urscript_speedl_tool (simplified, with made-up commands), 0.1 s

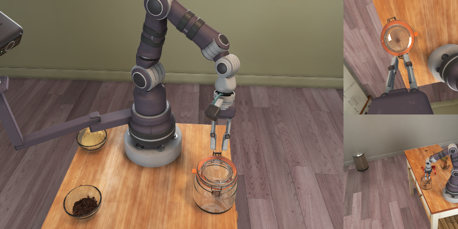R 104 501 518, -3 98 -20, -99 0 15, 14. Camera 647, -1 62 78, 100 2 0

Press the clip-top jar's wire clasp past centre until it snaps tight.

speedl(in_tool([-0.014, 0.001, 0.023, 0.02, 0.00, -0.04]), a=5)
rq_move(216)
